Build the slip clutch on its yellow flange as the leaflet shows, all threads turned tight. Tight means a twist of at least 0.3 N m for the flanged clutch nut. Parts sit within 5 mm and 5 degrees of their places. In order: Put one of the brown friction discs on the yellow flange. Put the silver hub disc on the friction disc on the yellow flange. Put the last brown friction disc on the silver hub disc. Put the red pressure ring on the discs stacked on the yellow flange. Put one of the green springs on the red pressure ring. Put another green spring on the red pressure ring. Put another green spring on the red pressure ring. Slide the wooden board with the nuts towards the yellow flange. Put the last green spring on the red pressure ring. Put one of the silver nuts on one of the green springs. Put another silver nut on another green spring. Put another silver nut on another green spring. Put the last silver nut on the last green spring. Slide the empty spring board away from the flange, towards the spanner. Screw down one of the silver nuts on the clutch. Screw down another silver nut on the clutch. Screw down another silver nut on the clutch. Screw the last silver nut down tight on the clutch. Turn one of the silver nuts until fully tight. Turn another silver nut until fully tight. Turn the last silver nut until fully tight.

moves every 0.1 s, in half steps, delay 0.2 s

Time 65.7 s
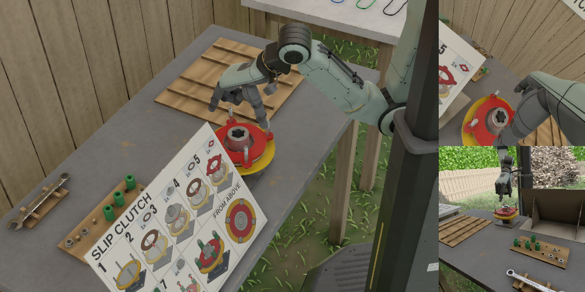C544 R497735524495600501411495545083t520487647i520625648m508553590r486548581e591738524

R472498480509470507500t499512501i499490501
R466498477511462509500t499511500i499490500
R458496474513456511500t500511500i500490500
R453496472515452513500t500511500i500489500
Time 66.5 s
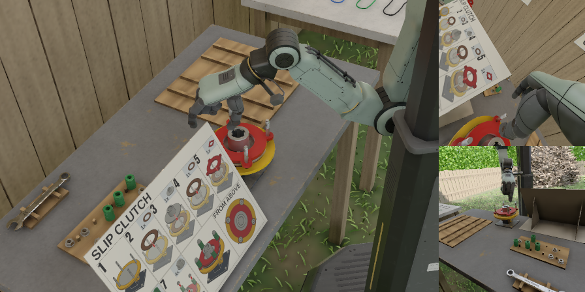C544 R482734515479597512402481489042t519515649i519601650m508552589r487548580e589738524

R455496472513450513500t500499500i500498500
R454496474515448513500t501512498i502486498m500500498r500500498
R451498472515448513500t500499500i500498500m500500501r500500499
R452502474513450513500t500503500i500496500m500500501r500500501
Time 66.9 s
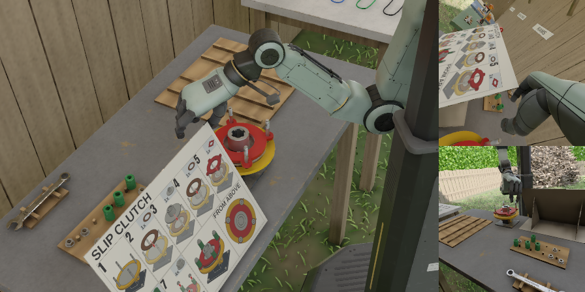C544 R471733509466593513416477450030t519522649i519591650m508552589r487548580e584737525

R451506472513450513500t501509499i501492499m500501500r500500499
R454514474515448511500t500499500i500501500m500501500r500500501
R454524474515448511500t500504500i500496500
R451534472515450513500t499495501i499505501m500500501
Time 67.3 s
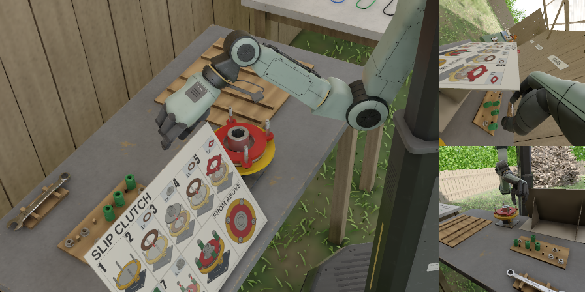C544 R459734503454588508444478420018t520530648i521582649m508552589r487548579e574734526

R449546472515450513500
R450556474515452511500
R452562476513454509500t500499500
R456566476511458509500
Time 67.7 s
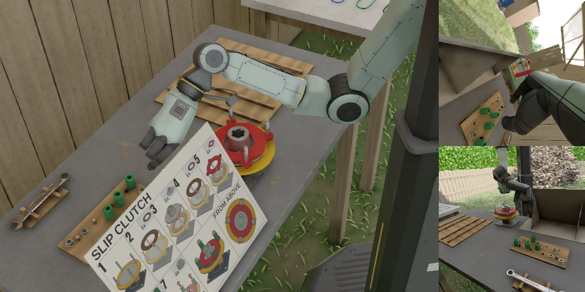C544 R448743496445583499481486403023t519527649i520585650m508553589r487548580e562729527

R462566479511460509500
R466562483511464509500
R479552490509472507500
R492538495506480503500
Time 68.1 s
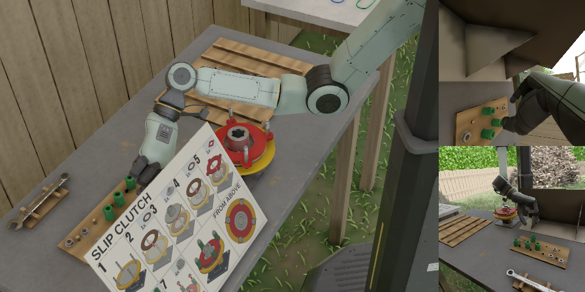C544 R438757491441580488513495401023t519527649i520586650m508553589r487548580e550722527

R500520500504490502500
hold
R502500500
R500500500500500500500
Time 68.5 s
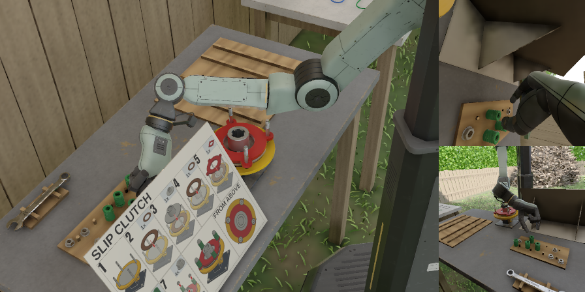C544 R436764490440579484526500403023t519527649i520586650m508553589r487548580e544718527

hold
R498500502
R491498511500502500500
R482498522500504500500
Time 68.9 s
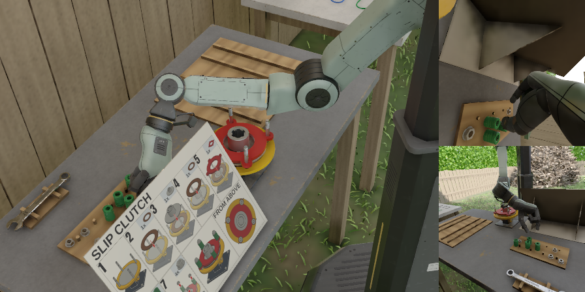C544 R436764490440579484526500403023t519527649i520586650m508553589r487548580e544718527

R478500526500506500500
R480500524
R489500515500502500500
hold
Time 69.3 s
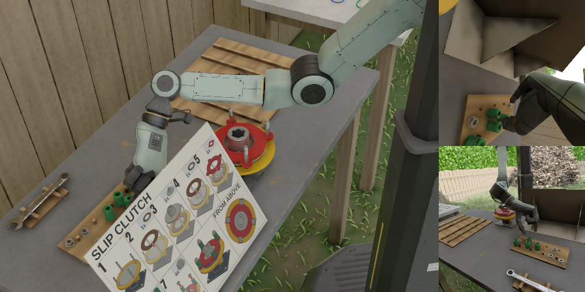C544 R432764494440579486523500403023t519527649i520586650m508553589r487548580e542716528

hold
hold
hold
R494508499
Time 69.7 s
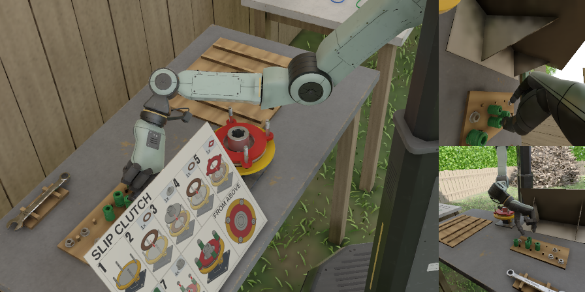C544 R431764496440579486522500403023t519527649i520586650m508553589r487548580e540715529

R490518497
R490522497
R492524499
R496526498
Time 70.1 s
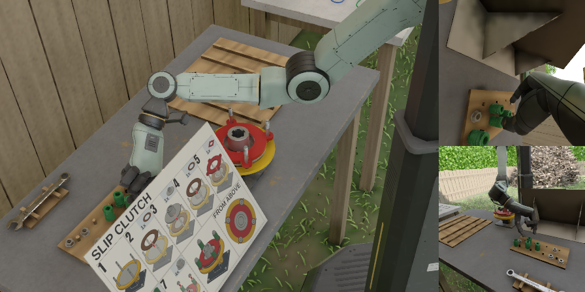C544 R430767495440579486522500403023t519527649i520586650m508553589r487548580e539714529

R498528500
R502526500500502500500
R502518500t500502500i500498500
R502510500t500505500i500495500
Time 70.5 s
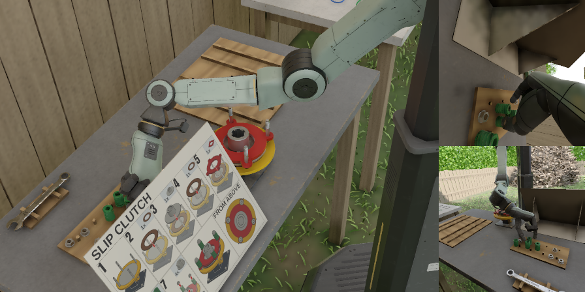C544 R429773495440579486522500402023t519527649i520586650m508553589r487548580e537712529

Rt500505500
Rt500505500i500495500
Rt500504500i501495500
Rt500504500i501495500
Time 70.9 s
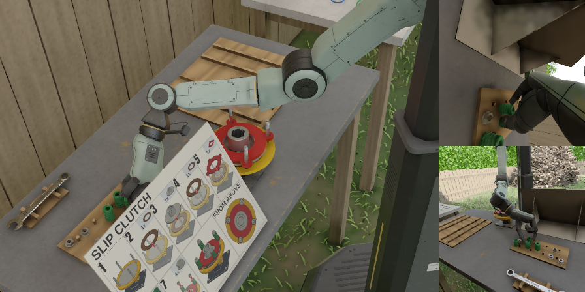C544 R429775495440579487521500402017t520531649i520582650m508553589r487548580e537712529

Rt500504500i501495500
Rt500504500i500495500
Rt500500499i500499500
Rt500505498i500494498m500500499r500500499
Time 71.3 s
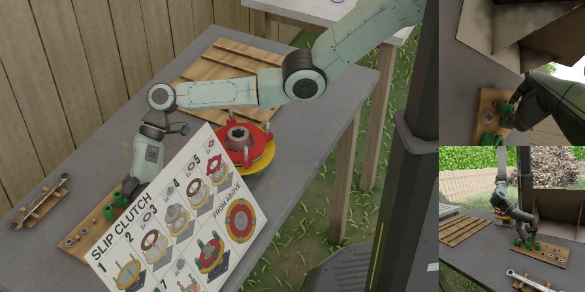C544 R429775495440579487521500402010t520535649i521577650m508553589r487548580e537712529

Rt501511496i502489496m500499496r500500496
Rt501515496i502486495
Ri502487496m500500496r500500496
Rm500500496r500500497
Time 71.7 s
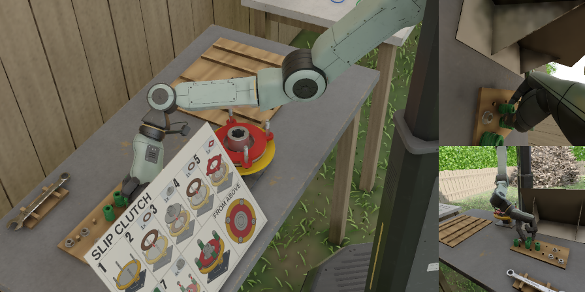C544 R429775495440579487521500402008t520536648i521575650m508552587r487548578e537712529

Rm500500496r500500497
Rm500500496r500500497
Rm500500496r500501497
R500496500
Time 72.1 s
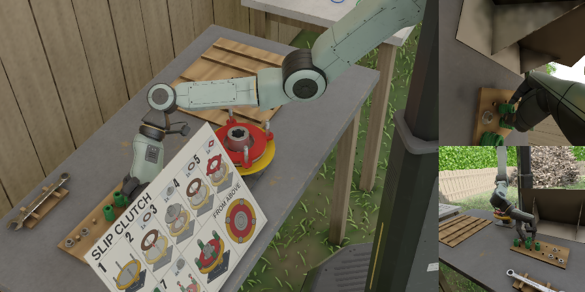C544 R429775495440579487521500402008t520537648i521575650m508552582r487548574e537712529

R500478500m500500496r500501497
R502458500
R504444502m500501497r500501497
R511436507
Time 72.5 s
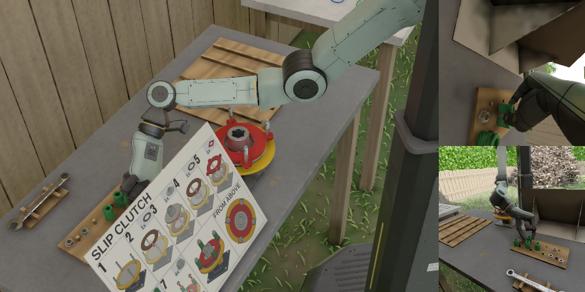C544 R429771495440579487521500402008t520537648i521575650m508552578r487550570e538712529

R526440520500504498500
R543448530500506498500m500501500r500502499
R556454539500508498500
R564456547500510498500
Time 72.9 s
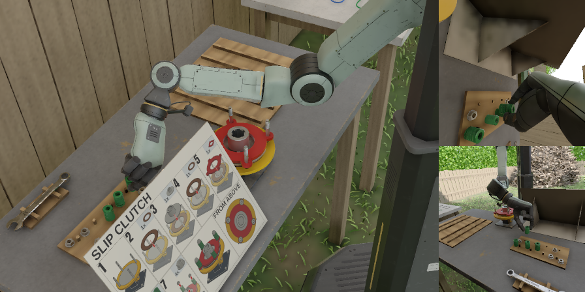C544 R433758498440579488519500402008t520537648i521575650m508553576r487550568e542716529

R570458548500512498500
R576456548500512498500
R585456549500514496500
R590456546500518496500
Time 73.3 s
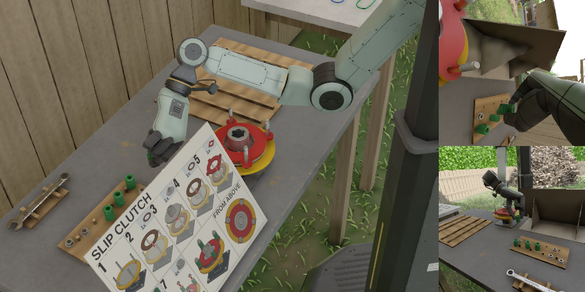C544 R448748508440580493511500401008t520537648i521575650m508554576r487552567e554724532

R592460540502520496500
R587466531502518496500
R576472522500516496500
R558482515500514496500
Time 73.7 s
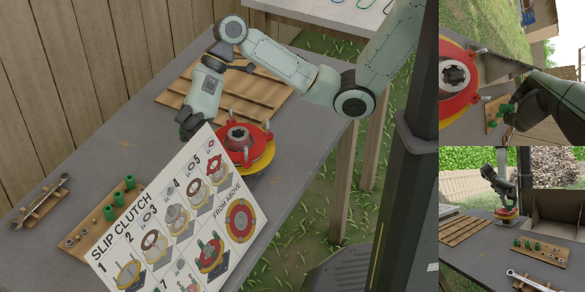C544 R468739518441581501498500400008t520537648i521575650m508554576r487552567e569732533

R537490509500508496500
R516496505500504498500
hold
R500500500
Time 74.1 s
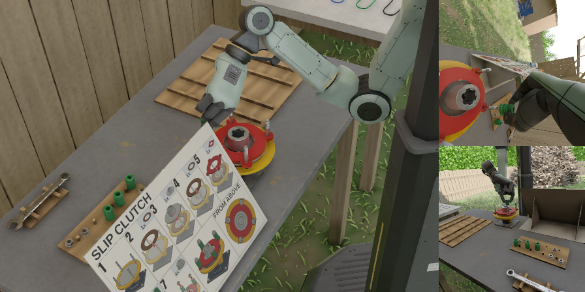C544 R479735521443582506489500401008t520537648i521575650m508554576r487552567e579735533

hold
R502502500
R502512500499500506500
R502524500499500508500
R502538500
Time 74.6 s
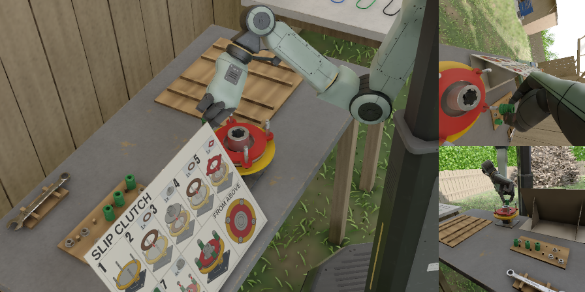C544 R479735521442581506489500401008t520537648i521575650m508554576r487552567e579735533

R500546500500498502500
R500548500
R500544500
R500532500
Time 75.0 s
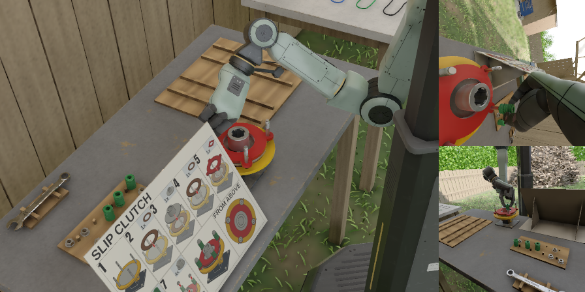C544 R479744521440580505490499401008t520537648i521575650m508554576r487552567e585737531

R502518500
R502510500
hold
hold
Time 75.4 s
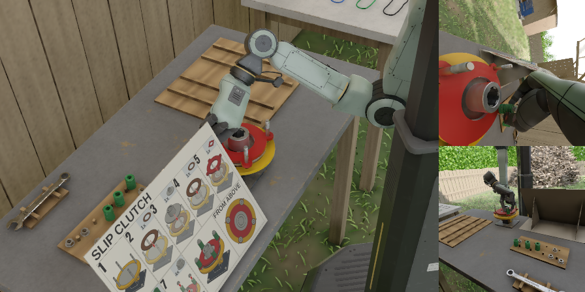C544 R479751521440580505490499401008t520537648i521575650m508554576r487552567e589738531

Rt500509498i501491498
R500498500t500502500i500498500
Rt500499500i500501500
R500498500
R500498500t500499499i500500499
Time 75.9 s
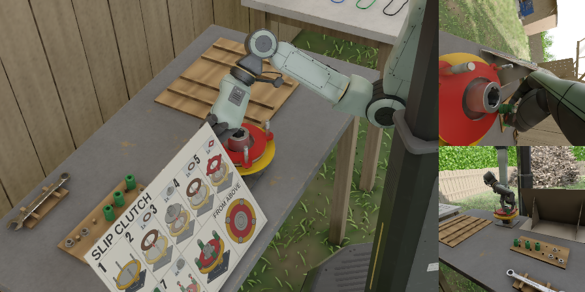C544 R479750521440580505490499401010t519536648i521576650m508554576r487552567e589738531

Rt500499500i500501500
Rt500496500i499504500
Rt500492500i499508500m500498504r500498504
Rt500493500m500499504r500497508
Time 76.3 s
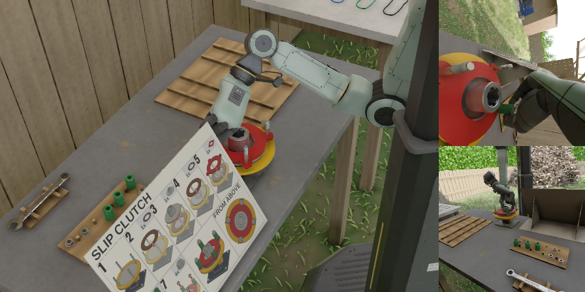C544 R479750521440580505490499401012t519534648i521577650m508554576r487552567e589738531

R500490500i499505500m500498509r500497509
R498466500m500499509r500498508
R484456497500498500500m500500508
R449470492500494500500t500499501r500500503
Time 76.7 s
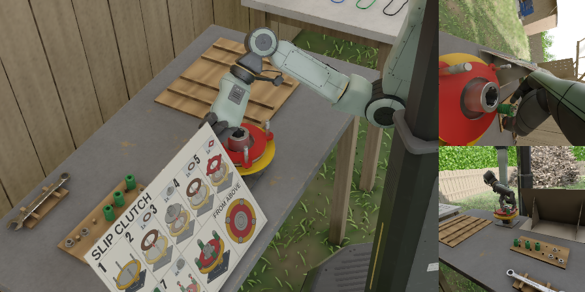C544 R479748521440580505490499401022t519527648i520585650m508552583r487549575e588738531

R419494487500490500500
R402520484500488500500m499500501
R398538485500488502500
R404542486500488502500
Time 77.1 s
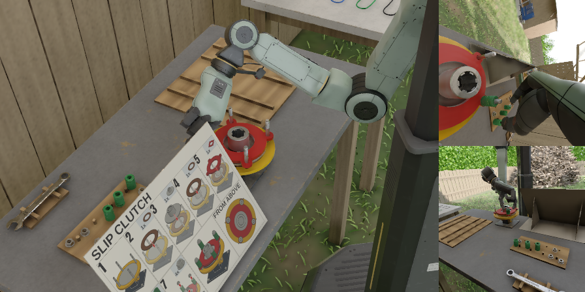C544 R466744519439579502495499400024t519526649i520585650m508552588r487549579e576734533

R412538485500488502500
R416536485500488502500
R425534488500490502500
R431534490502492502500
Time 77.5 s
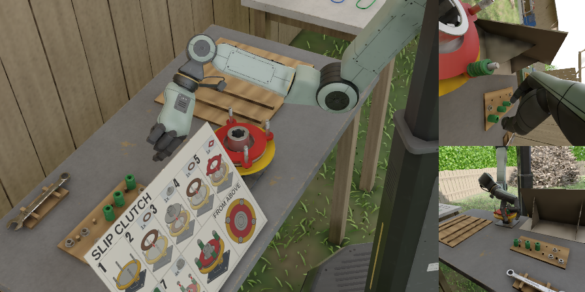C544 R445753515439579496505499400024t519526649i520585650m508552589r487549579e559727534

R443536491502492502500
R463538495500494502500
R484534497
R496518498
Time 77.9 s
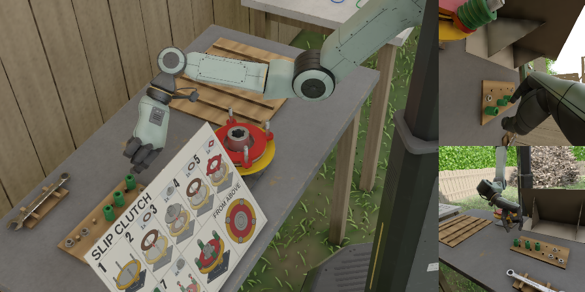C544 R431761513439579493512500401023t519526649i520585650m508552589r487549579e544717535

R500504500500500502500
hold
hold
R494508499
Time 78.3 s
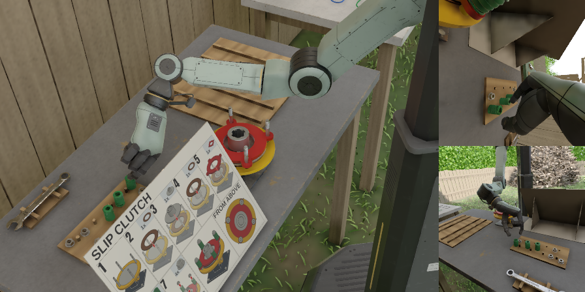C544 R430764513439579493512500401023t519526649i520585650m508552589r487549579e542715535

R490518497
R490522497
R492524499
R496528500
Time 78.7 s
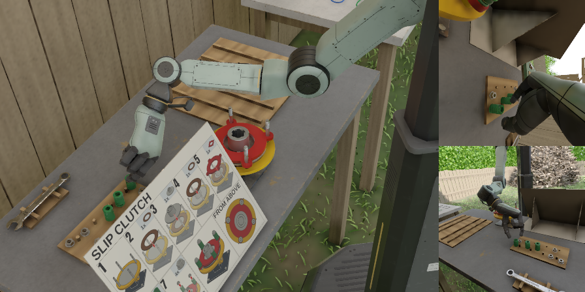C544 R428767513439579492512500401023t519526649i520585650m508552589r487549579e541714535

R500530500
R500524500
R500516500t500503500i500499500
R500508500t500506500i500496500
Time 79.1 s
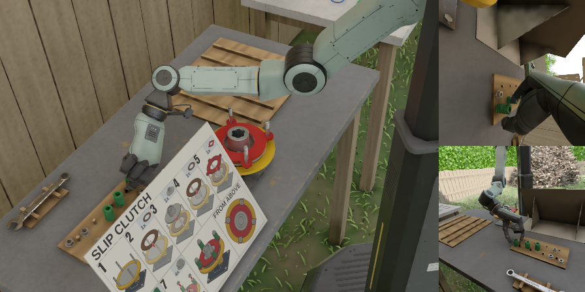C544 R427773513439579493512500401023t519526649i520585650m508552589r487549579e539713535

hold
Rt500505500i500495500
Rt500505500i501495500
Rt500505500i501495500
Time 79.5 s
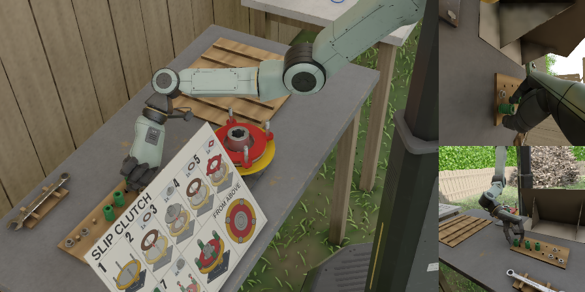C544 R427775513439579493512500401017t519531649i520583650m508552589r487549579e538712536

Rt500505500i501495500
Rt500505500i500495500
Rt500500499i500498500
Rt500506498i500495498r500500499
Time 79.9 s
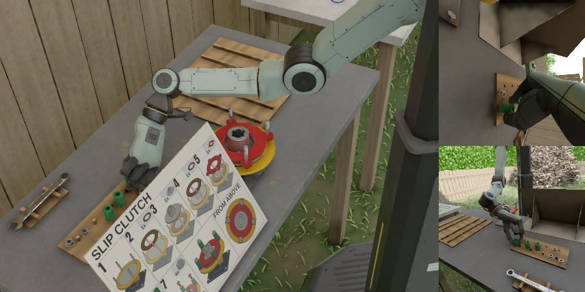C544 R427775513439579493512500401009t519536649i521578650m508552589r487549579e538712536

Rt501511497i501490497m500500497r500500497
Rt502516495i502486495m501500496r500500496
hold
Rm500500496r500500497
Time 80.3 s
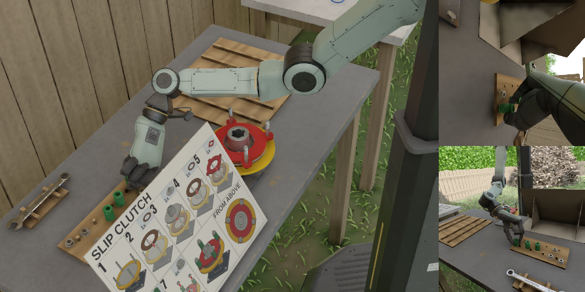C544 R427775513439579493512500401007t519538649i521576650m508552588r487549578e538712535

Rm500500496r500500497
Rm500500496r500500497
Rm500500496r500501497
R502496500m500500496r500501497
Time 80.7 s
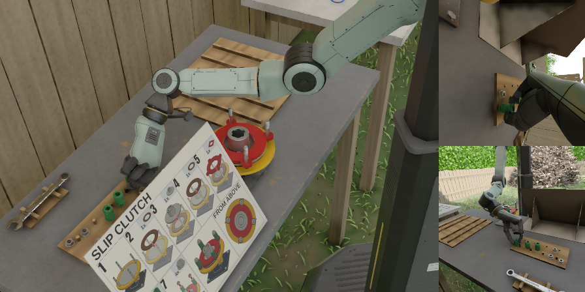C544 R427775513439579493512500401007t519538648i521576649m508552582r487549574e538712536

R502478500
R502458502m500501497r500501497
R504440504
R512436505500502498500
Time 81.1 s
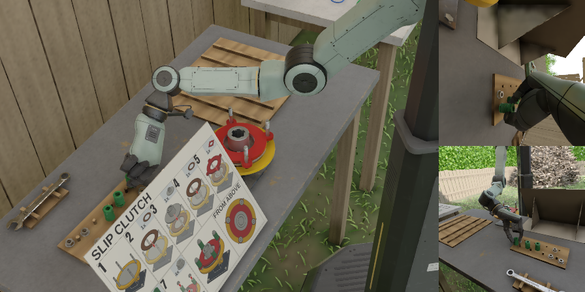C544 R427772513439579493512500401007t519538648i521576649m508552578r487550570e539713535

R531446513500506498500m500501499r500501498
R550458524500508498500
R563466531500510498500
R571468534498514498500
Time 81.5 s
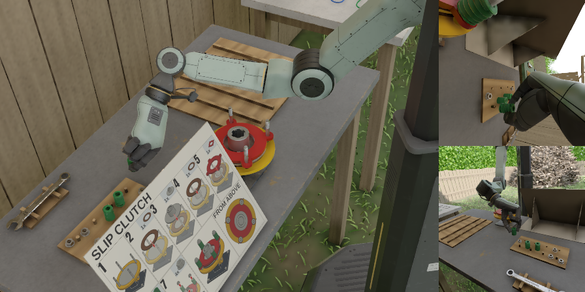C544 R432759515439579495509500400007t519538648i521576649m508554576r487551568e543717536

R579470537498516498500
R586470539500516496500
R590468544502516496500
R594464546500518496500
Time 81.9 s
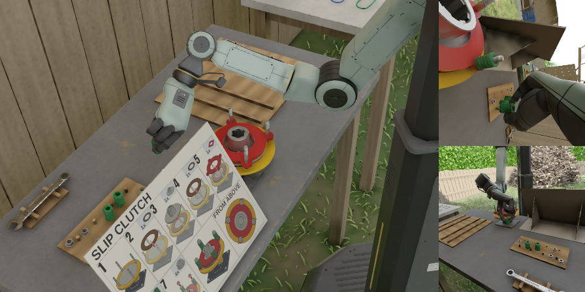C544 R449752523440580500499499400008t519538648i521576649m508554576r487551567e558726536

R598464546500518496500
R598464546500518496500
R596464548500518496500
R588468545500518496500
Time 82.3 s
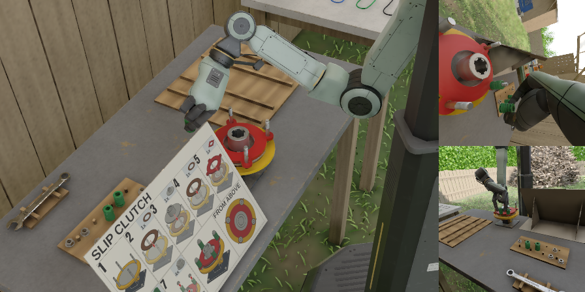C544 R470743533442581508485500401008t519538648i521576649m508554576r487551567e574734536

R578472537500516496500
R561478529502512496500
R540484521502508496500
R519492510
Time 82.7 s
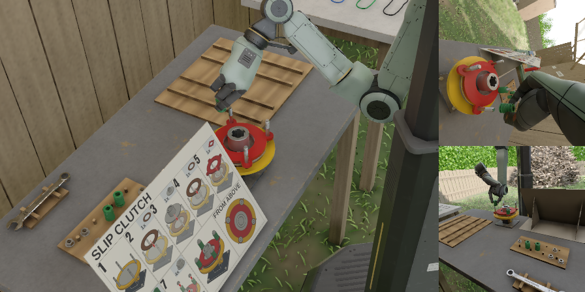C544 R489736542445582515473499404008t519538648i521576649m508554576r487551567e587737535

R506500503
hold
R500500500
R500500500
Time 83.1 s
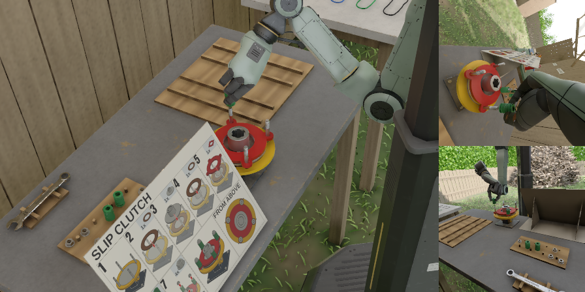C544 R493735544446583517471500404008t519538648i521576649m508554576r487551567e590738535

R500508502498500504500
R500520502497500508500
R500534502499500508500
R500544502
R502548500
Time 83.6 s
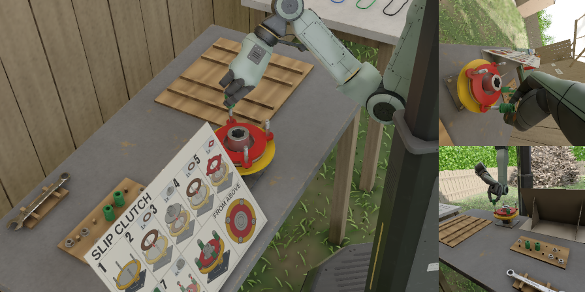C544 R493737544444581516471498404008t519538648i521576649m508554576r487551567e592738534

R502546500
R500536500
R500524500
R502512500
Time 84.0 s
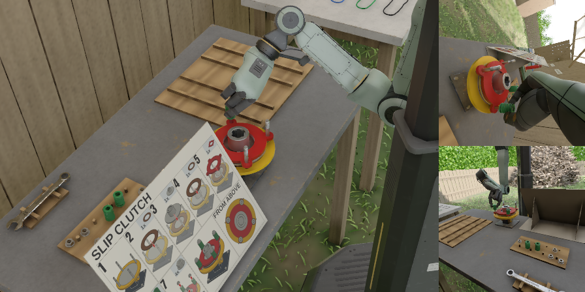C544 R493747544443580516471498404008t519538648i521576649m508554576r487551567e598739531

R500504500
hold
hold
R500498500t501511497i501489497
